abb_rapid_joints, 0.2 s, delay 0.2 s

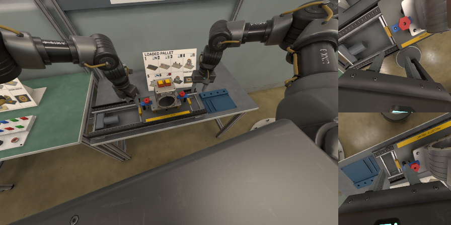R joints 105 48 -114 107 -71 7 163, 498 -340 255, 0 7 -100, 25 97 7, 54. L joints 104 4 -116 88 -61 16 -50, 538 35 256, -1 -7 -100, -71 -70 6, 54. Torso joints 837. Base. Camera 116 -24 739, 51 -18 -84, -34 -94 0
T_ROB_R: MoveAbsJ [104.5,48.1,-114.3,107.2,-70.9,7.1,162.5], vmax, fine, tool0;
T_ROB_R: g_MoveTo 53.7;
T_ROB_L: MoveAbsJ [104.5,3.8,-116.4,87.7,-60.9,16.3,-50.5], vmax, fine, tool0;
T_ROB_L: g_MoveTo 53.9;
Set_torso [837.4];
Set_base [0.0,0.0,0.0];

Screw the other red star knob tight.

Stop;
